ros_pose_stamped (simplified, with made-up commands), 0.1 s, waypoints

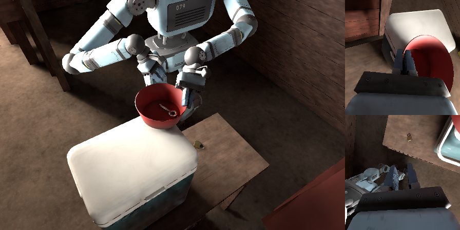R 406 -355 461, 39 42 -82, 48 -85 -20, 24. L 632 -382 516, 60 -58 -55, -54 -80 25, 5. Camera 1025 -732 1089, -51 37 -78, 55 83 4
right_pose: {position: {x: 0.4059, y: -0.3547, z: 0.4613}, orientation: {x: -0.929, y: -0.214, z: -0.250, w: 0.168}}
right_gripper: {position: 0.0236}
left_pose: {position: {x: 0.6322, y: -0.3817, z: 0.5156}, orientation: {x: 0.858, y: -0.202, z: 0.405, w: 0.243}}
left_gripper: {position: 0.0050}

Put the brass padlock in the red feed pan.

right_pose: {position: {x: 0.4109, y: -0.3296, z: 0.4163}, orientation: {x: -0.929, y: -0.217, z: -0.249, w: 0.168}}
left_pose: {position: {x: 0.6329, y: -0.3813, z: 0.5157}, orientation: {x: 0.857, y: -0.203, z: 0.405, w: 0.244}}
left_gripper: {position: 0.0000}
